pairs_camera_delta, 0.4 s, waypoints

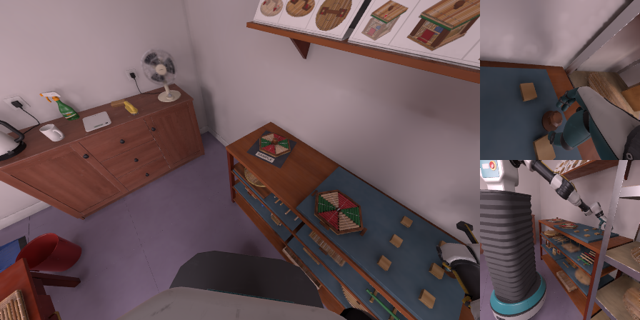R 795 400 579, 0 66 75, 99 12 -11, 50, tips 15 14 124, 24 80 125, 6 79 125, -10 40 66, -21 39 60. Base. Camera 1559, 0 -66 -75

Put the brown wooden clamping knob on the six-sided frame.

position x=+0 y=+4 z=+5 rotation rx=+0.0 ry=+0.2 rz=-0.1 grip=-1 thumb thumb_x=+0 thumb_y=+0 thumb_z=+0 index index_x=+0 index_y=+0 index_z=+0 middle middle_x=+0 middle_y=+0 middle_z=+0 ring ring_x=+0 ring_y=+0 ring_z=+1 little little_x=+0 little_y=+0 little_z=+0 | base forward=+0 left=+0 turn_left=+0.0
